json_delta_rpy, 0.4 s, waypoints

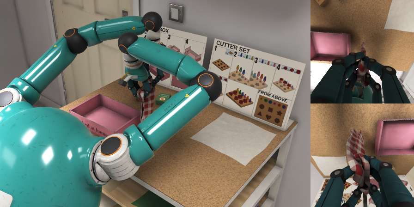R 433 -72 233, 27 -1 -96, 5 100 0, 0, tips 0 -6 146, 12 5 148, -12 5 147. L 496 -71 259, 0 0 -100, -5 -100 0, 0, tips 0 9 145, 12 -3 146, -12 -4 147. Base. Camera -478 -737 897, 71 47 -53, 56 -83 0

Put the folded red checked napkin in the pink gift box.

{"right": {"position": {"x": 14.0, "y": 149.7, "z": -24.3}, "rotation": {"roll": 0.1, "pitch": -0.1, "yaw": 0.0}, "grip": 0.01, "thumb": {"thumb_x": 0.0, "thumb_y": 18.0, "thumb_z": -9.4}, "index": {"index_x": 0.0, "index_y": -15.5, "index_z": -7.6}, "middle": {"middle_x": 0.0, "middle_y": -12.0, "middle_z": -5.8}}, "left": {"position": {"x": 12.7, "y": 150.3, "z": -25.6}, "thumb": {"thumb_x": 0.0, "thumb_y": -14.6, "thumb_z": -6.9}, "index": {"index_x": 0.0, "index_y": 10.3, "index_z": -4.9}, "middle": {"middle_x": 0.0, "middle_y": 12.0, "middle_z": -5.9}}, "base": {"forward": 0.0, "left": 0.1, "turn_left": 0.0}}
